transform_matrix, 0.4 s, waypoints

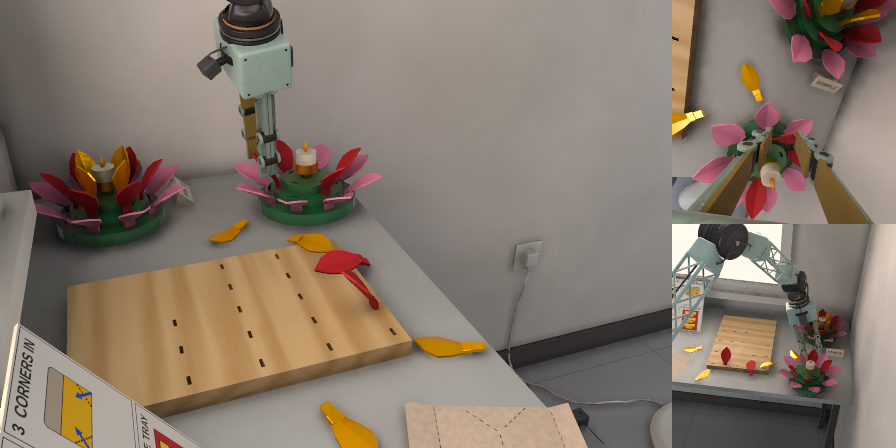R 928 -80 111, 13 -31 -94, 70 -64 31, 45. Base. Camera 465 843 506, 29 -84 -46, -94 -33 0
matrix: 0.700 0.702 0.129 0.928 0.701 -0.643 -0.307 -0.080 -0.133 0.306 -0.943 0.111; gripper: 0.045
base: 0.000 0.000 0.000

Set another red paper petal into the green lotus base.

matrix: 0.700 0.702 0.130 0.928 0.702 -0.643 -0.307 -0.080 -0.132 0.306 -0.943 0.109
